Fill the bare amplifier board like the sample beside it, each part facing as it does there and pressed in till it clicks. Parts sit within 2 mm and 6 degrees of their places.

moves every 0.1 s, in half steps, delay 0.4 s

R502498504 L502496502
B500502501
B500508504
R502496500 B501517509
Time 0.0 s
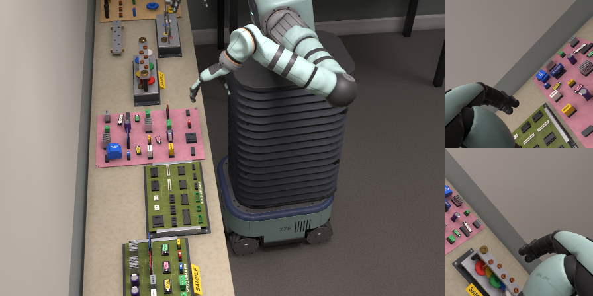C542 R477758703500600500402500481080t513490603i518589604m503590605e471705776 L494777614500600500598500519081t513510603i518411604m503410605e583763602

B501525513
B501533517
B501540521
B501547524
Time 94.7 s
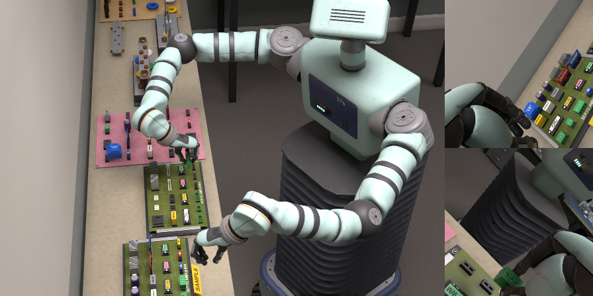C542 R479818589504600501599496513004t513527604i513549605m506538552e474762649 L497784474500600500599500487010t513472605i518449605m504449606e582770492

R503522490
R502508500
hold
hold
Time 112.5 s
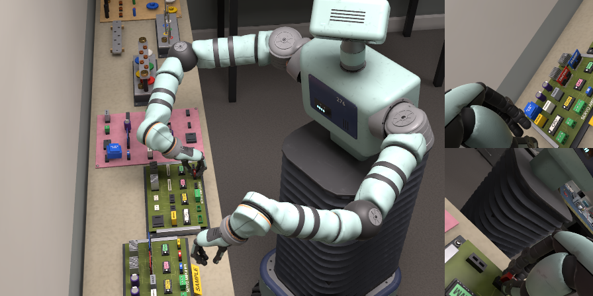C542 R482830589507600501599493507000t514533604i521544606m507545605e474769652 L497784474500600500599500487010t513472605i518449605m504449606e582770492

Rt500499500i500501500
Rt500498499i500502499m500502499
Rt500498499i500503499m501503499
Rt500494500i500507500m500507500
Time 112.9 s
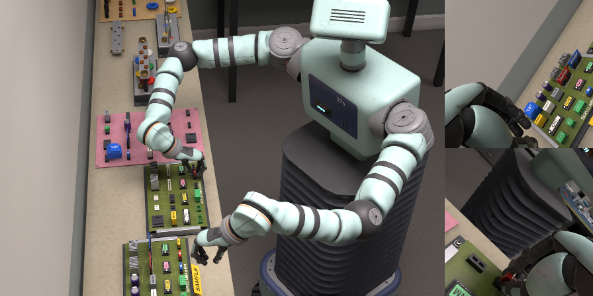C542 R483830589507600501599493507001t513532605i521545606m506546606e474769652 L497784474500600500599500487010t513472605i518449605m504449606e582770492

Rt500495500i499506500m499505500
Rt500497500
Rm499501500
R502490502
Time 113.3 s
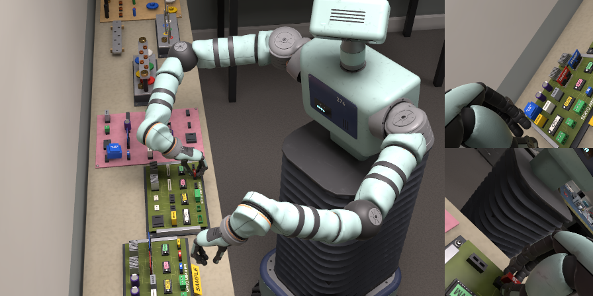C542 R482830589507600501599493507006t513529604i521548605m507549605e474769652 L497784474500600500599500487010t513472605i518449605m504449606e582770492

R502474502
R502468502498498502500
R502478502497492510500
R502492502499490514500
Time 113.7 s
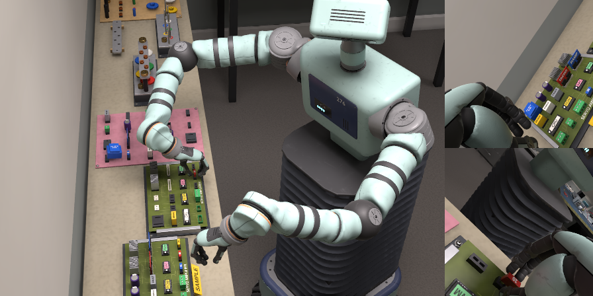C542 R483830589507600501599493507015t513526604i520553605m506553605e474769652 L497784474500600500599500487010t513472605i518449605m504449606e582770492

R502498502499494508500
hold
hold
Rt500504500i500496500m500496500
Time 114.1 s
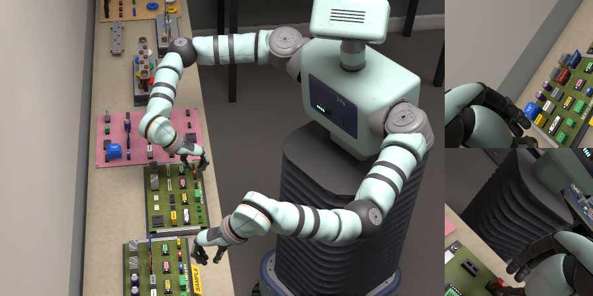C542 R482826590504600500599496510015t513526604i520553605m506553605e474766653 L497784474500600500599500487010t513472605i518449605m504449606e582770492

Ri500495500
Rt500504500i500495500m500496500
Rt500504500i500495500m500496500
Rt500504500i500495500m500496500
Rt499504500i500494500m500496500
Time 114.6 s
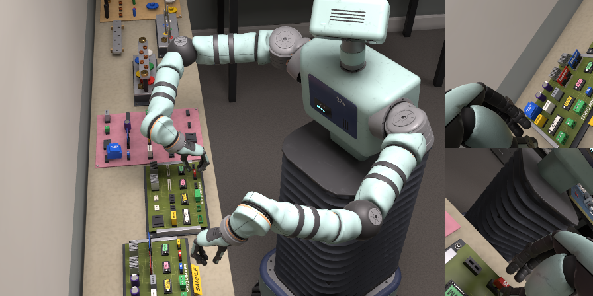C542 R482826590500600499599500513015t513526604i520553605m506553605e474766653 L497784474500600500599500487010t513472605i518449605m504449606e582770492

Rt499504500m500495500
Rt500504500m500496500
Rt500501500i499497499m500499500
Rt501507498i499496499m499497499
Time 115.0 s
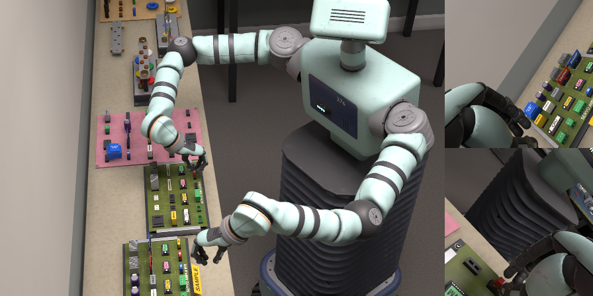C542 R482826590500600500599500513003t513531604i520546606m506547605e474766653 L497784474500600500599500487010t513472605i518449605m504449606e582770492

Rt501513495i498494497m499494497
Rt501508497i499496498m500496498
Rt501503499i500499499m500499499
R502498502
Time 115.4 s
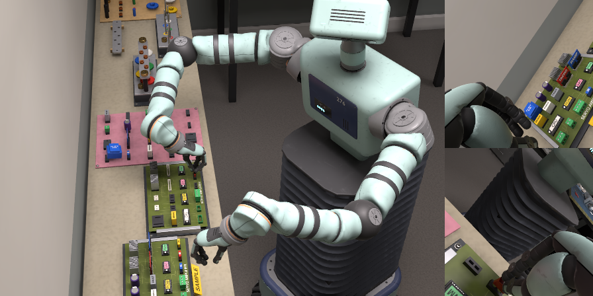C542 R482826590500600499599500513000t512534605i520542605m506543605e474766653 L497784474500600500599500487010t513472605i518449605m504449606e582770492

R502502502m500499500
R502506502
R504510502t501503499i500501500
R504512502t501505498i499500500m500499499
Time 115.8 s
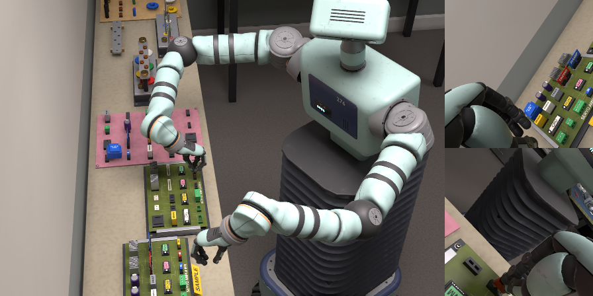C542 R482826590500600499599500513000t512535604i520539605m505542605e474766653 L497784474500600500599500487010t513472605i518449605m504449606e582770492

R500518504t502512496i499497499m499497498
R498522502t503517493i498495497m499494497
R496524502i498494497
R494526502m500495498
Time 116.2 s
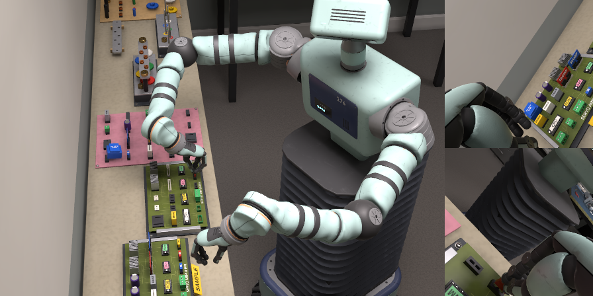C542 R483827590500600499599500513000t512534604i520539604m505541604e474766653 L497784474500600500599500487010t513472605i518449605m504449606e582770492

hold
Ri497491496
Rt501511496i498491497m499496499
Rt501505499i499493498m500498501
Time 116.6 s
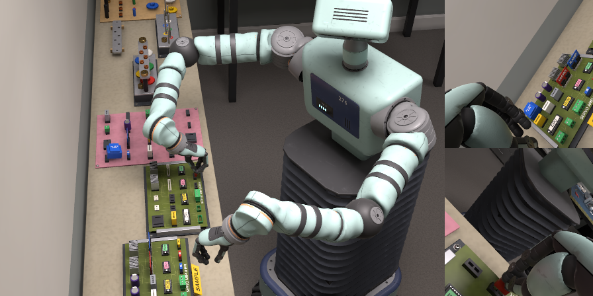C542 R484827590500600499599500513000t512538603i520541605m505541603e474767653 L498783474500600500599500487010t513472605i518449605m504449606e581770492

Rt500503499i499494498m500499501
R486526505
R484528505
R484532503t500503499i497497499
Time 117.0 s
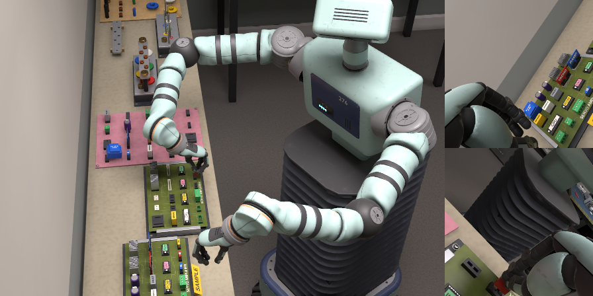C542 R484827590501600499599500513000t513539603i521542605m505542603e474767653 L498784474500600500599500487010t513472605i518449605m504449606e581770492

R486534503
Rt501506498i497496498m500497500
Rt501508497i498493497
Rt501509497m500497500
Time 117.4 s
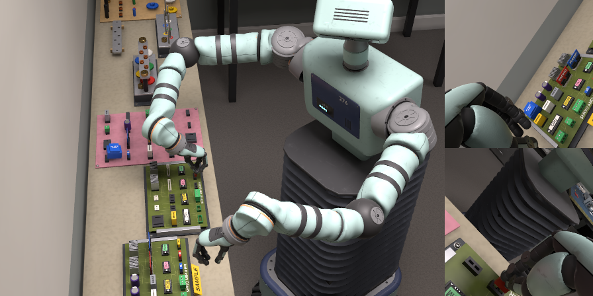C542 R483827590501600499599499513000t513539603i521541605m505542603e474767652 L498784474500600500599500487010t513472605i518449605m504449606e581770492

Rt501510496i498492497m499496499
R492520505t501509496m499497499
R492504505t500504498i498497498m500501500
R487488511t500497501i499502500m501505502
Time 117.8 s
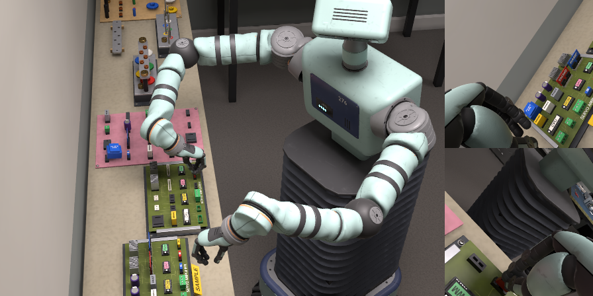C542 R482828590501600499599500513000t513538603i520542605m505541603e474767652 L497784474500600500599500487010t513472605i518449605m504449606e581770492

R472476524t500487501i499510500m501512502
R453472541t499484501i499512499m500514501
R436480557
R422488566
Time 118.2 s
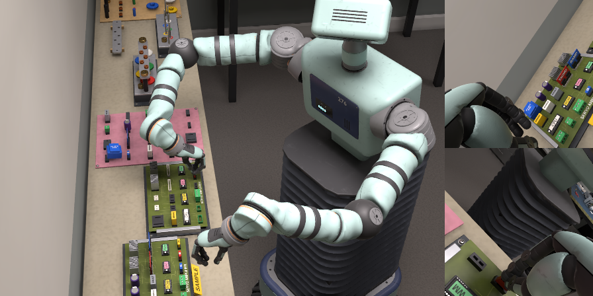C542 R481828589500600500599500513000t513538603i521544606m505542604e474767652 L497784474500600500599500487010t513472605i518449605m504449606e581770492

R416496566
R420498562
R430500555
R445500546
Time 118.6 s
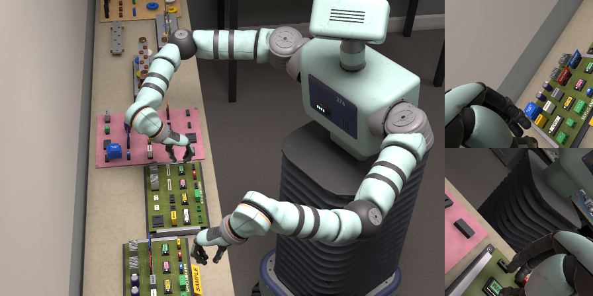C542 R469823599500600499599500513019t513524604i520556605m505556605e474762657 L497783474500600500599500487010t513472605i518449605m504449606e582770492

R460502535
R474502524
hold
hold
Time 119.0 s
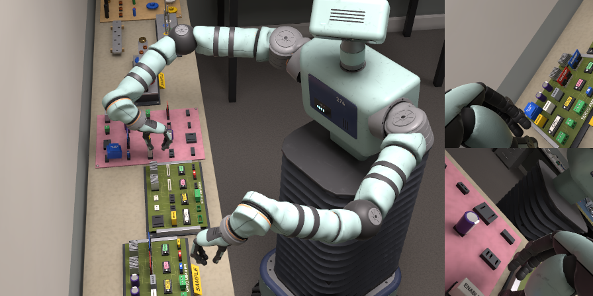C542 R452824612501600499599499513022t513522604i520557605m505557605e474759660 L497784474500600500599500487010t513472605i518449605m504449606e582770492

R502498500
hold
hold
hold
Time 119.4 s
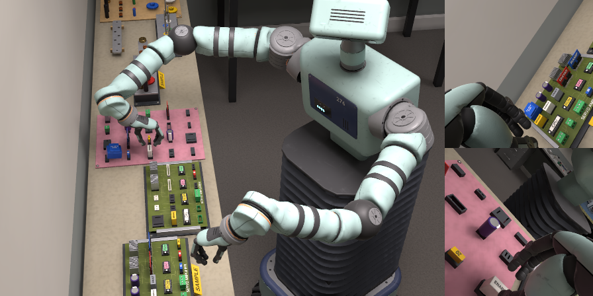C542 R447824617500600499599500513022t513522604i520557605m505557605e474759659 L497784474500600500599500487010t513472605i518449605m504449606e582770492

hold
R506498500
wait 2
R502510500
R502522500
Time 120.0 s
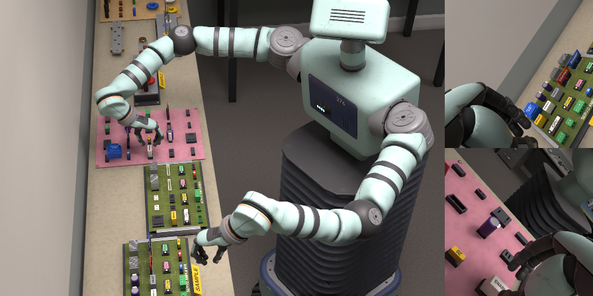C542 R447824616500600500599500513022t513522604i520557605m505557605e474759659 L497784474500600500599500487010t513472605i518449605m504449606e582770492

R502526500
R502522500t500503500i500497500m500498500
R504516502i500498500m500499500
R504508502t501508498i499497499m500497499
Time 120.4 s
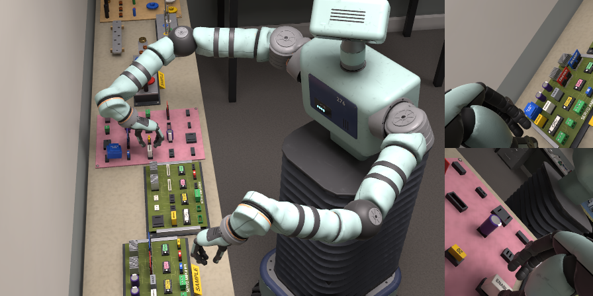C542 R447825616500600500599500513022t513522604i520557605m505557605e474760658 L497784474500600500599500487010t513472605i518449605m504449606e582770492

Rt500504500i500496500m500496500
Ri500496500
Rt500501501m500496501
Rt500503500i500495500m500496500
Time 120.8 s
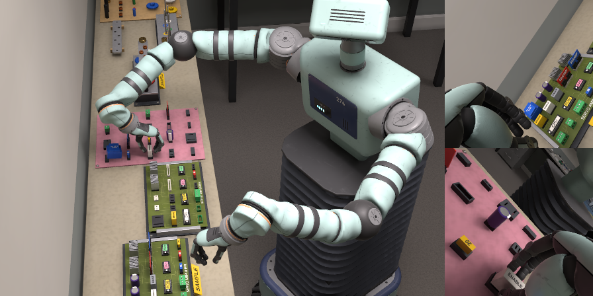C542 R447831616500600500599500513018t513524604i520555605m505555605e474763657 L497784474500600500599500487010t513472605i518449605m504449606e582770492

Rt500498500m500495500
Rt500501500i500499500m500499500
Rt501508498i499499499m500498499
Rt501515495i499497498m500496497
